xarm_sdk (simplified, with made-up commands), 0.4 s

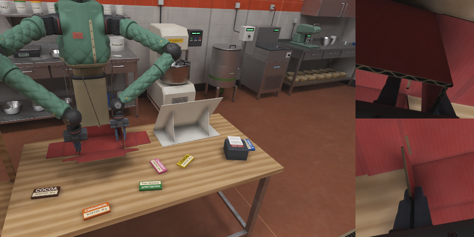R 839 -131 67, -13 0 -99, 5 100 -1, 2. L 740 114 21, 37 -2 -93, 5 100 0, 35. Base. Camera 1964 -63 841, -80 36 -48, 38 92 6
right.set_servo_cartesian([838.9, -131.2, 66.6, -179.5, -7.2, 176.8])
right.set_gripper_position(19)
left.set_servo_cartesian([739.7, 114.0, 20.5, -180.0, 21.5, 177.2])
left.set_gripper_position(270)
base.move(0.0, 0.0, 0.0)

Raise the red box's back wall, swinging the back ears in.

right.set_servo_cartesian([819.3, -129.8, 73.1, -179.9, 8.7, 177.3])
right.set_gripper_position(3)
left.set_servo_cartesian([739.0, 114.3, 17.5, -180.1, 22.1, 177.3])
